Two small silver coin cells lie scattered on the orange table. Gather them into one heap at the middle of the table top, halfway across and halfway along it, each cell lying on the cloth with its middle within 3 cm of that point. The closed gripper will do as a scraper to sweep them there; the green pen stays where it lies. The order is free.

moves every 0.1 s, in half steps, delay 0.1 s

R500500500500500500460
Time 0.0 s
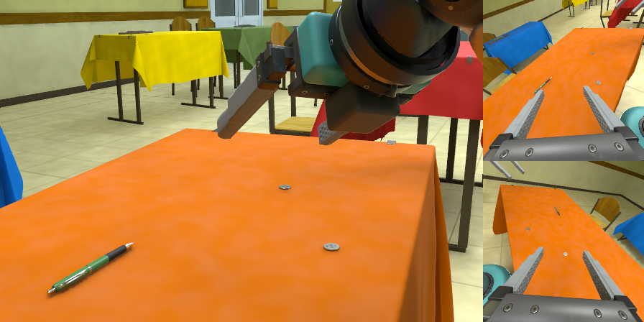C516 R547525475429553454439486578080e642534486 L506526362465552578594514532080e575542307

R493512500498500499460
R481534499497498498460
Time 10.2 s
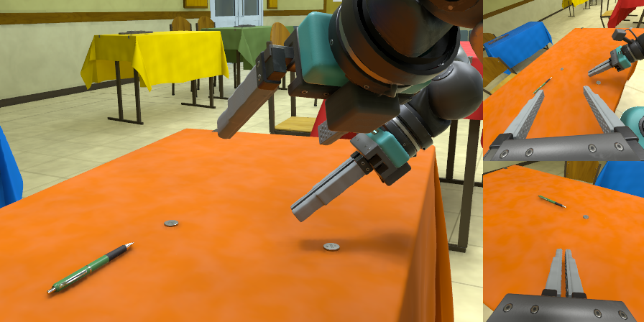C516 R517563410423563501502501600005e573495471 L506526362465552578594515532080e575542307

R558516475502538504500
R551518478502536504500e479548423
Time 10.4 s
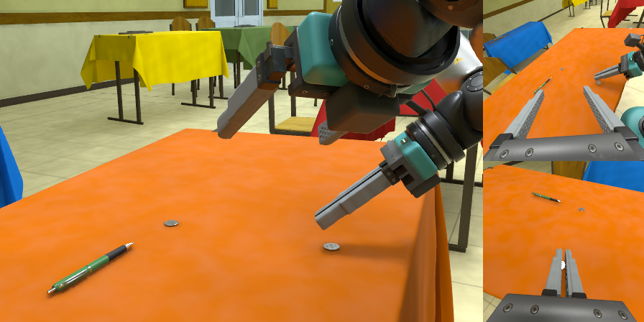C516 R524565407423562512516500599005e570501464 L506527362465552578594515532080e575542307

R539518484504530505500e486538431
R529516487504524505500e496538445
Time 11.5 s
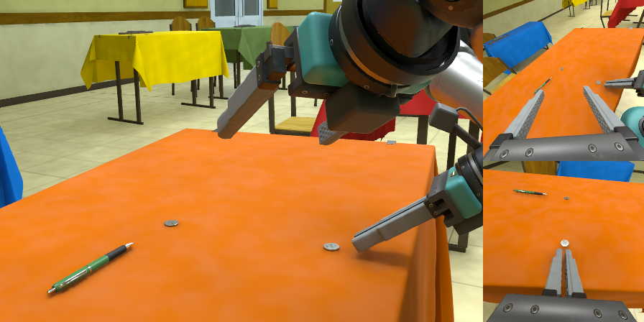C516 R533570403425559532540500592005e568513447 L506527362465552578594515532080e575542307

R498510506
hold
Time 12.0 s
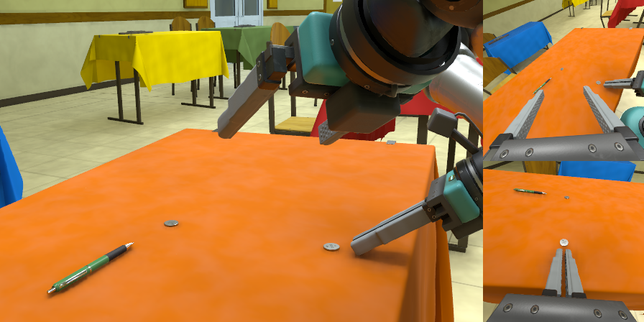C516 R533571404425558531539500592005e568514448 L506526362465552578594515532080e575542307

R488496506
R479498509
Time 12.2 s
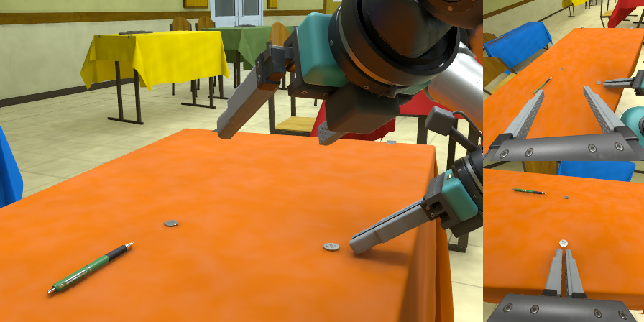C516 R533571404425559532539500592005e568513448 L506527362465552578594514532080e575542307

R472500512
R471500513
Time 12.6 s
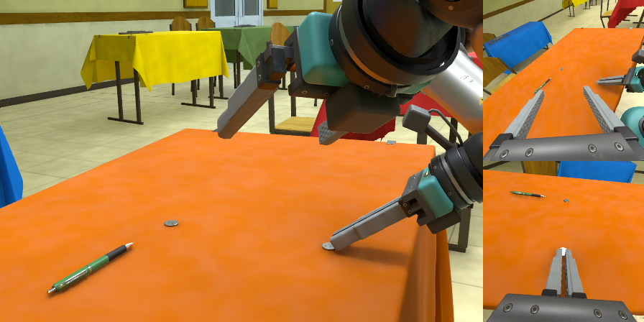C516 R526571407425558532539500592005e568511450 L506526362465552578594515532080e575542307

R453500518
R454500519
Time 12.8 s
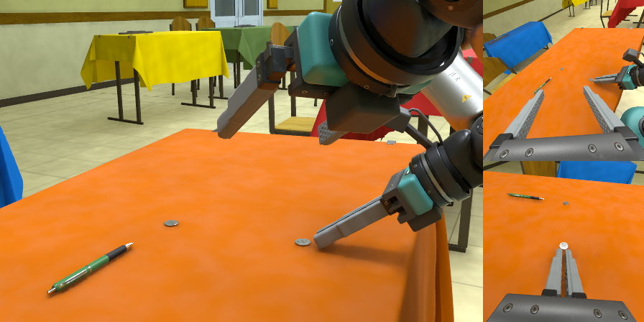C516 R521571409425558532539500592005e568510452 L506526362465552578594515532080e575542307

R456500520
R456500520
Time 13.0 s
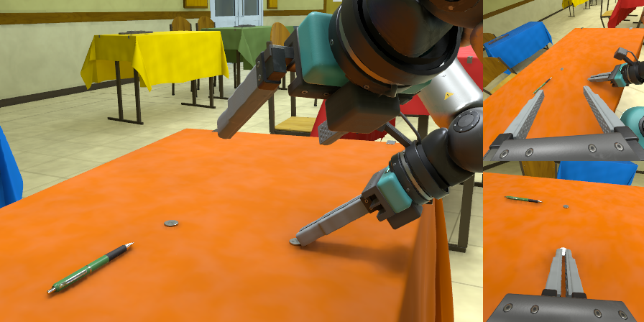C516 R516571411425559532539500592005e568509453 L506526362465552578594515532080e575542307

R459500515
R467500511
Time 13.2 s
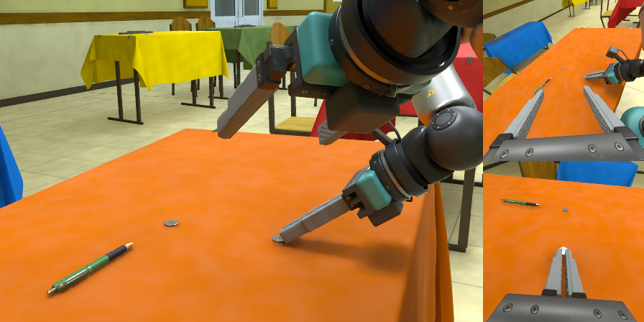C516 R511571413425559532539500592005e568507454 L506526362465552578594515532080e575542307

R477500508
R485500507
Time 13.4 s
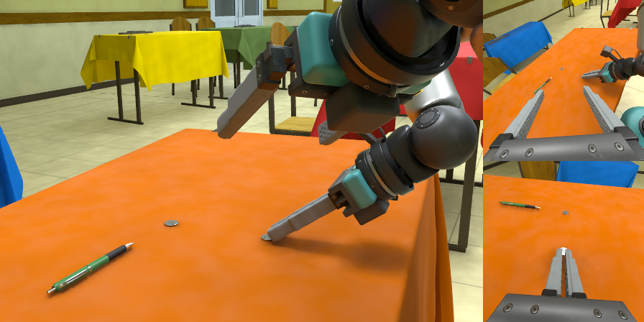C516 R508571414425559532539500592005e568507454 L506526362465552578594515532080e575542307

R492504504
R499508502
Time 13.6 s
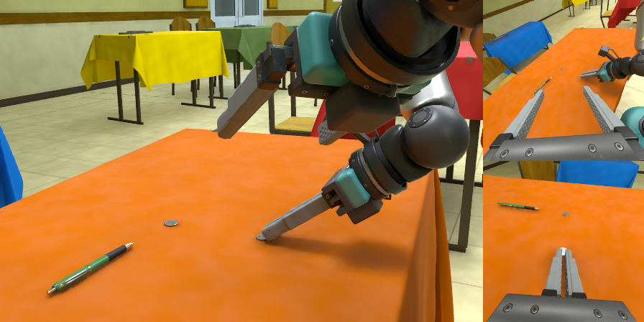C516 R507571415425559532539500592005e568507455 L506526362465552578594515532080e575542307

hold
hold
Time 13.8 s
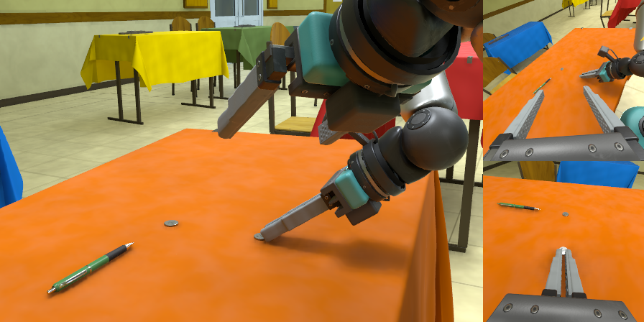C516 R507571415425558532539500592005e568507455 L506526362465552578594515532080e575542307

R500500500
R499498502
R486496505
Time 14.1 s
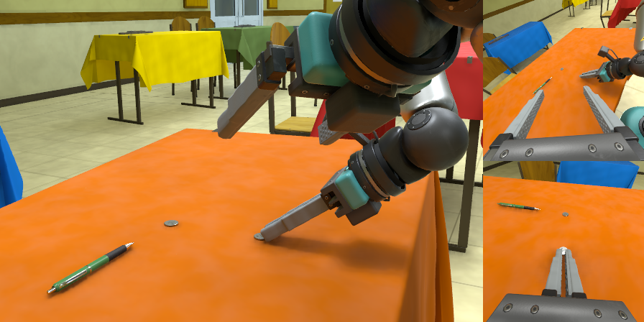C516 R507571415425558532539500592005e568507455 L506527362465552578594515532080e575542307

R472498512
R458500517
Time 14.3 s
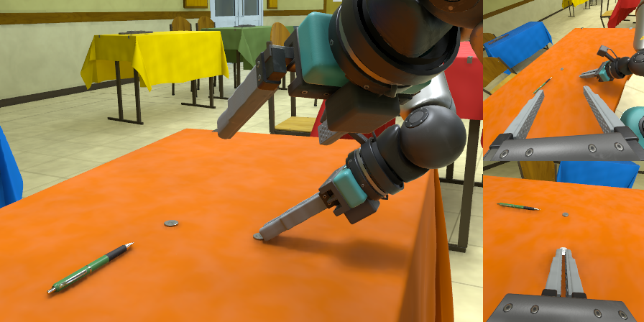C516 R506571416425559531539500592005e568506455 L506526362465552578594515532080e575542307

R451500519
R448498521
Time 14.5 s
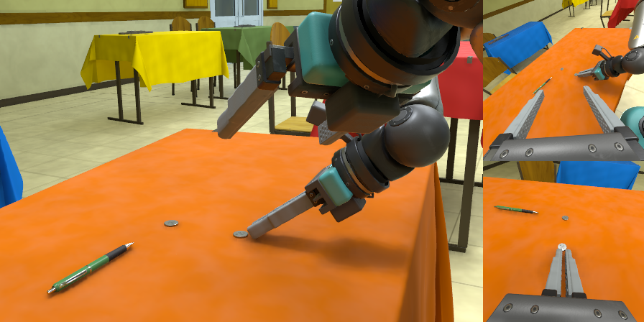C516 R501571418425559532539500592005e567506455 L506526362465552578594515532080e575542307

R449500522
R450500521500498500500
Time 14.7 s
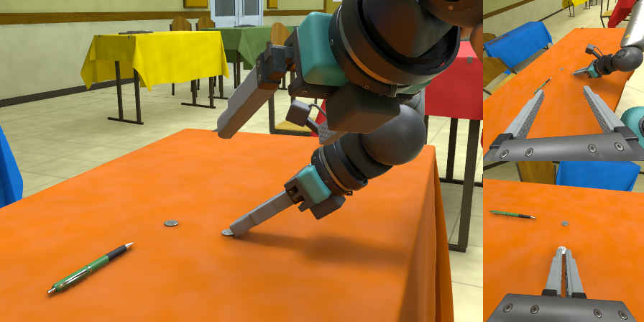C516 R495571420425559532539500592005e567505455 L506526362465552578594515532080e575542307

R451500519
R457500518
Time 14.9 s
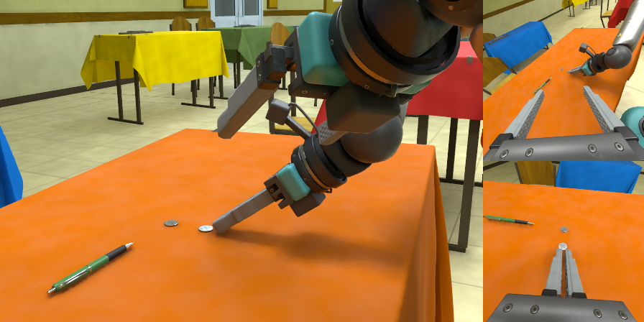C516 R490571422425559531539500592005e567505454 L506526362465552578594515532080e575542307

R465500514
R474500508
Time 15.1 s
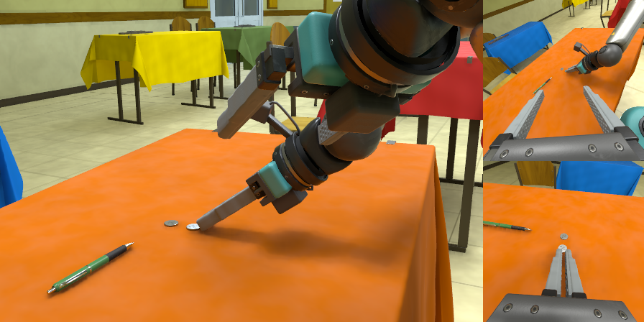C516 R485571424425559531539500592005e567505453 L506526362465552578594515532080e575542307

R483500507
R492500504
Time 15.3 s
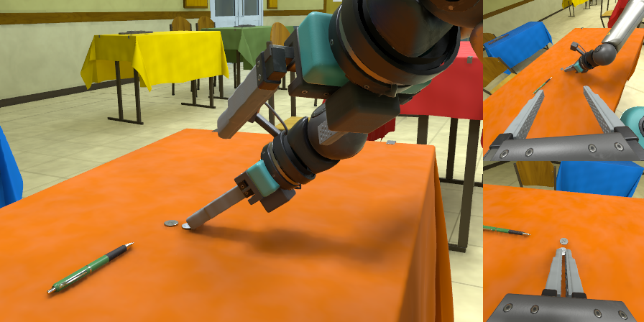C516 R482571426425559531538500592005e566505452 L506526362465552578594515532080e575542307

hold
hold
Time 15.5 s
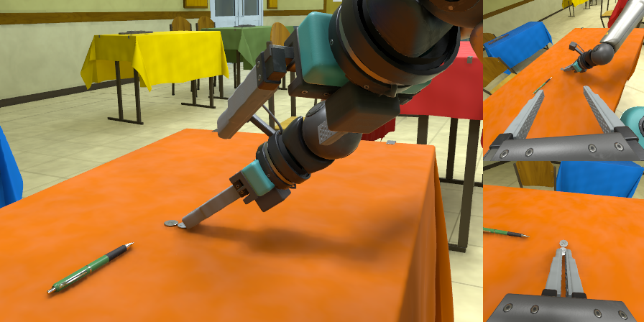C516 R481571426425559531539500592005e566505452 L506526362465552578594515532080e575542307

R504492498
R510482497
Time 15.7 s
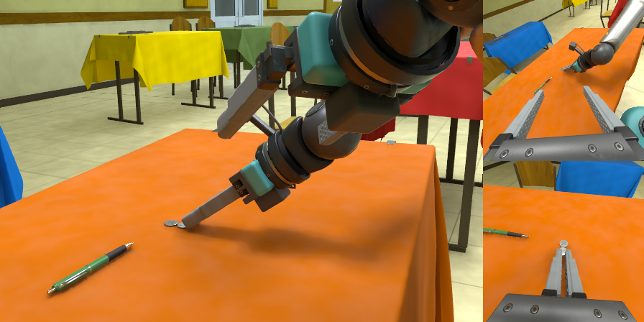C516 R481571426425559531538500592005e566505452 L506526362465552578594515532080e575542307

R521462505e500466524
R534446515500500500540
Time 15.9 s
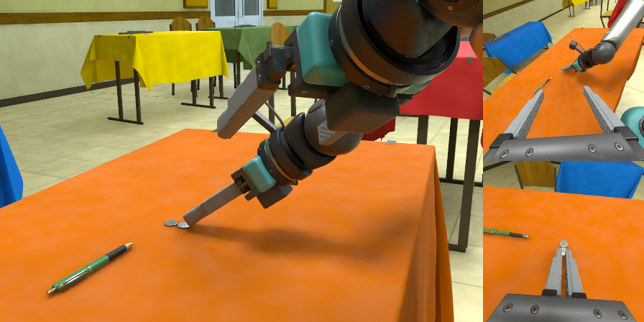C516 R482569426425559531538500592005e566504453 L506526362465552578594515532080e575542307

R548432522500500500540
R563428526500502500540
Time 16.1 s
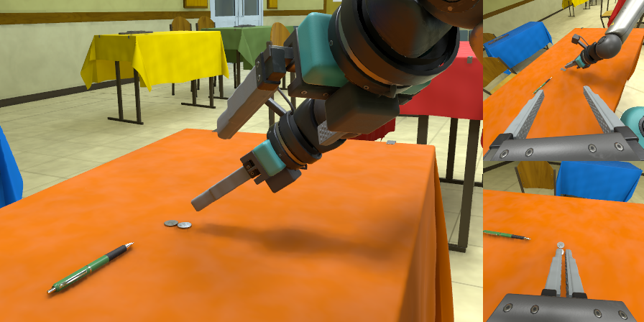C516 R485563427425558531538500592011e567499457 L506527362465552578594514532080e575542307

R570426529500502500540
R572432530501500498540
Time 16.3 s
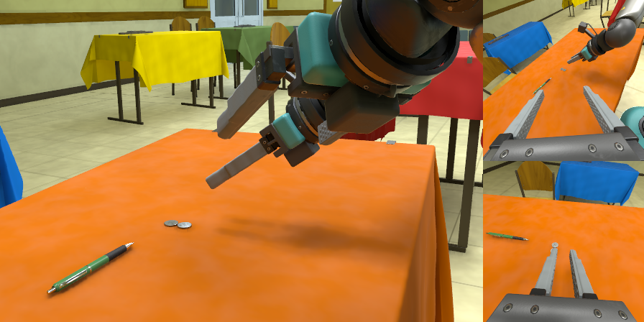C516 R492555430425559531539500592029e569493464 L506527362465552578594514532080e575542307

R562442527501500498540
R545456520500500500533
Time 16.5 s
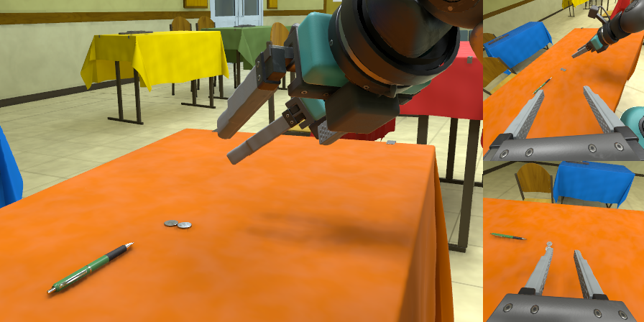C516 R500547433425559531538500592047e572488471 L506526362465552578594514532080e575542307

R525476510
hold
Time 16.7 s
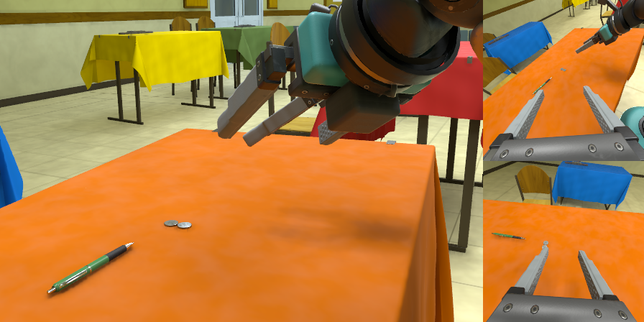C516 R505542435425559531538500592065e575484475 L506526362465552578594514532080e575542307

R500500500
hold
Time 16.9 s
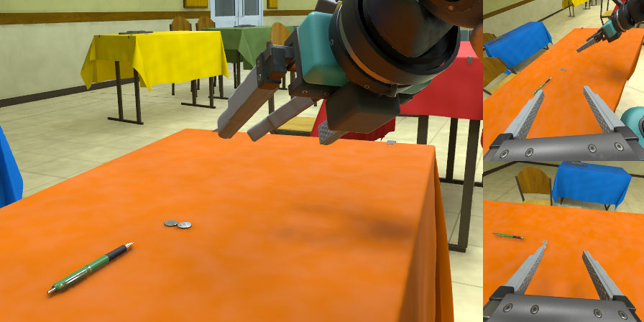C516 R506541436425559531538500592080e576484476 L506526362465552578594514532080e575542307

hold
hold
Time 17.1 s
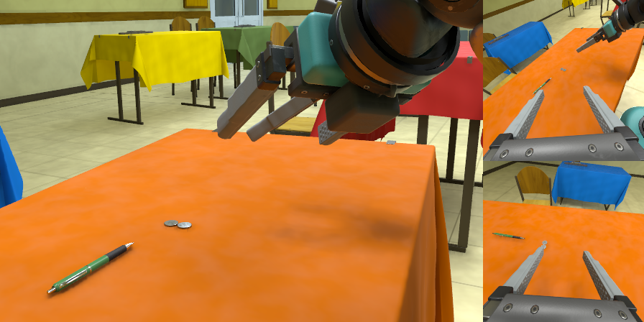C516 R506541436425559531538500592080e576484476 L506526362465552578594515532080e575542307

hold
hold
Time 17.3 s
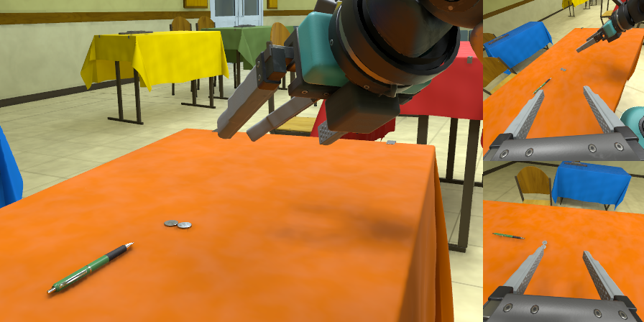C516 R506541436425559531538500592080e576484476 L506526362465552578594515532080e575542307

hold
hold
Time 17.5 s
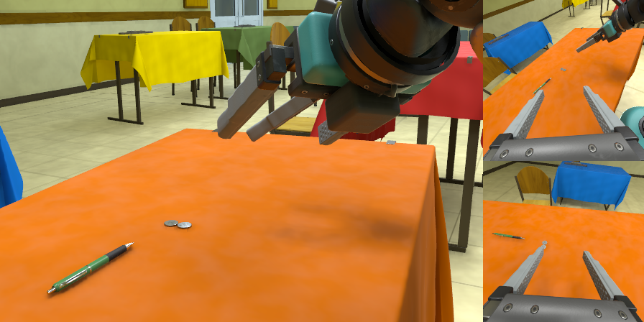C516 R506541436425559531538500592080e576484476 L506526362465552578594515532080e575542307

hold
hold
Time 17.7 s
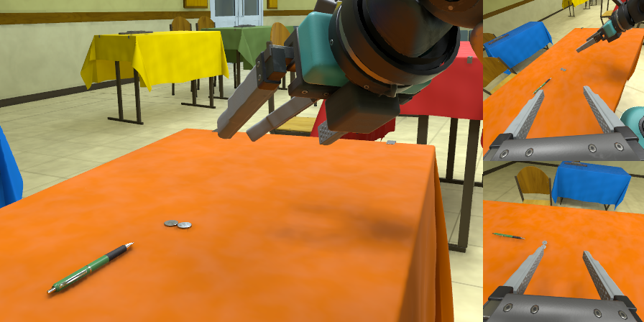C516 R506541436425559531538500592080e576484476 L506526362465552578594515532080e575542307

done
